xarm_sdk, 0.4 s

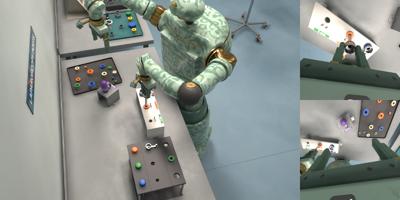R 463 -221 388, 0 0 -100, 0 -100 0, 110. L 381 43 196, 0 0 -100, -3 -100 0, 29. Base. Camera 920 810 1254, -38 -52 -76, -80 59 0
right.set_servo_cartesian([462.8, -220.5, 388.3, -180.0, 0.1, 0.0])
right.set_gripper_position(850)
left.set_servo_cartesian([380.8, 42.7, 196.2, -179.8, 0.2, -1.4])
left.set_gripper_position(222)
base.move(0.0, 0.0, 0.0)

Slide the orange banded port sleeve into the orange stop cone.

right.set_servo_cartesian([462.8, -220.5, 388.3, -180.0, 0.0, 0.0])
left.set_servo_cartesian([380.4, 43.8, 187.7, -179.9, 0.2, -1.5])
left.set_gripper_position(150)
